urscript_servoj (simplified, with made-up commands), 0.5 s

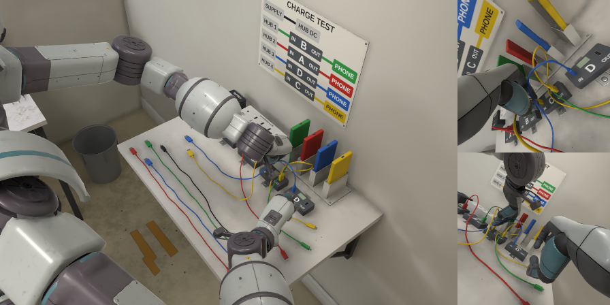R joints 60 69 -90 121 -36 -42 108, 606 -248 899, 55 15 -82, 79 20 57, 10, tips 24 37 133, 26 80 136, 9 54 93. L joints 81 15 -95 87 27 -88 72, 728 -41 865, 1 37 -93, -100 1 -1, 0, tips 24 -52 151, 26 -74 154, 9 -54 93. Torso joints 543. Base. Camera 73 -696 1882, 41 55 -73, 80 -60 0
right: servoj([1.0507, 1.2106, -1.5728, 2.1058, -0.6280, -0.7356, 1.8862])
right: rq_move(234)
right: set_thumb([0.024, 0.037, 0.133])
right: set_index([0.026, 0.080, 0.136])
right: set_middle([0.009, 0.054, 0.093])
left: servoj([1.4129, 0.2668, -1.6600, 1.5101, 0.4798, -1.5321, 1.2519])
left: rq_move(255)
left: set_thumb([0.024, -0.052, 0.151])
left: set_index([0.026, -0.074, 0.154])
left: set_middle([0.009, -0.054, 0.093])
set_torso([0.543])
set_base([0.000, 0.000, 0.0000])

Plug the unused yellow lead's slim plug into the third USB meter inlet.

right: servoj([1.0542, 1.2145, -1.5707, 2.1124, -0.6268, -0.7378, 1.8833])
right: rq_move(233)
right: set_thumb([0.024, 0.036, 0.134])
left: servoj([1.4245, 0.2670, -1.6728, 1.5127, 0.4980, -1.5317, 1.2562])
left: rq_move(199)
left: set_thumb([0.020, -0.026, 0.153])
left: set_index([0.021, -0.088, 0.155])
left: set_middle([0.009, -0.054, 0.092])
set_torso([0.542])
set_base([0.000, 0.000, 0.0002])
